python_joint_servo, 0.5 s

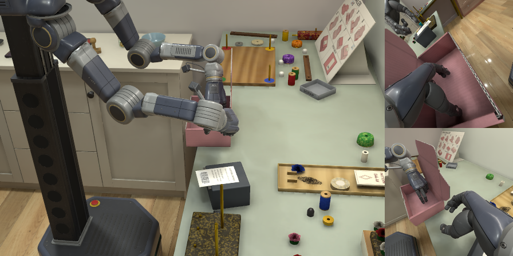R joints 17 50 13 49 41 -107 -44, 547 -225 142, -39 45 -80, 75 66 0, 37, tips 15 21 125, 24 72 126, 6 73 125, -10 40 66, -22 39 60. L joints 3 31 -20 64 46 -79 -71, 505 27 16, 0 -2 -100, -12 99 -2, 90, tips 15 7 124, 24 -99 126, 7 -98 124, -9 -41 64, -22 -40 59. Torso joints 650. Base. Camera 702 -1519 978, -14 83 -54, 99 14 -4
right.servo_j([0.288, 0.865, 0.231, 0.850, 0.709, -1.870, -0.763])
right.gripper.move(0.037)
right.move_thumb(0.015, 0.021, 0.125)
right.move_index(0.024, 0.072, 0.126)
right.move_middle(0.006, 0.073, 0.125)
right.move_ring(-0.010, 0.040, 0.066)
right.move_little(-0.022, 0.039, 0.060)
left.servo_j([0.058, 0.538, -0.352, 1.122, 0.796, -1.387, -1.230])
left.gripper.move(0.090)
left.move_thumb(0.015, 0.007, 0.124)
left.move_index(0.024, -0.099, 0.126)
left.move_middle(0.007, -0.098, 0.124)
left.move_ring(-0.009, -0.041, 0.064)
left.move_little(-0.022, -0.040, 0.059)
torso.move(0.650)
base.move(0.000, 0.000, 0.000)

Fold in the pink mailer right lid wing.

right.servo_j([0.304, 0.953, 0.339, 0.610, 0.739, -1.669, -0.577])
right.gripper.move(0.043)
right.move_thumb(0.015, 0.018, 0.125)
right.move_index(0.024, 0.075, 0.126)
right.move_middle(0.006, 0.076, 0.125)
right.move_ring(-0.010, 0.041, 0.066)
right.move_little(-0.021, 0.039, 0.060)
left.servo_j([0.053, 0.539, -0.356, 1.094, 0.787, -1.378, -1.233])
left.gripper.move(0.088)
left.move_thumb(0.015, 0.004, 0.125)
left.move_middle(0.006, -0.098, 0.125)
left.move_ring(-0.009, -0.041, 0.065)
